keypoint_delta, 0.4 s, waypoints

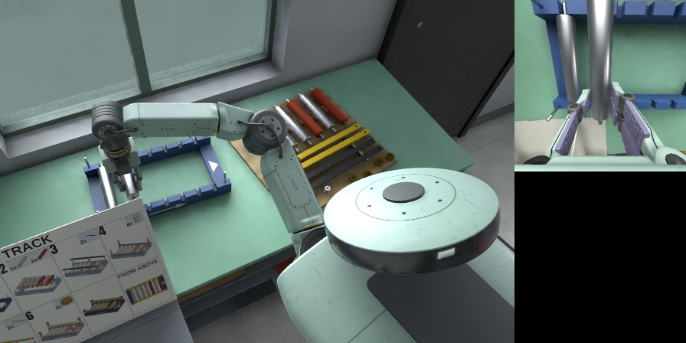R -291 978 647, 1 100 -1, 92 0 39, 31. Base. Camera 1083, 4 81 58, 100 -5 0

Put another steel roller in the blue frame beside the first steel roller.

R488531494506499504490500497 B500500500
